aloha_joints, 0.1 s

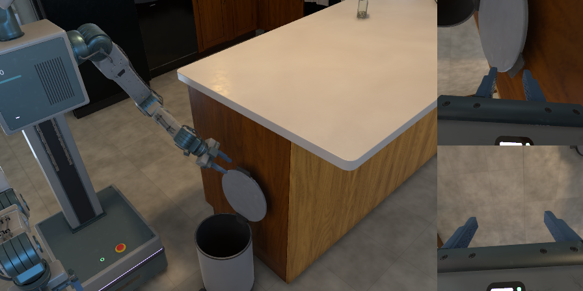R joints 48 0 67 0 -115 0, 725 -239 809, 0 0 -100, 0 100 0, 110. L joints -13 27 111 -13 -74 30, 453 490 644, 43 55 -72, -39 83 39, 42. Torso joints 641. Camera 1357 -173 1590, -65 46 -60, 63 77 -9
[-0.235, 0.467, 1.934, -0.229, -1.296, 0.529, 0.38, 0.840, 0.000, 1.177, 0.000, -2.015, 0.000, 1.00, 0.641]

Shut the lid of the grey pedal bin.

[-0.229, 0.492, 1.931, -0.229, -1.304, 0.531, 0.38, 0.840, 0.000, 1.177, 0.000, -2.015, 0.000, 1.00, 0.641]
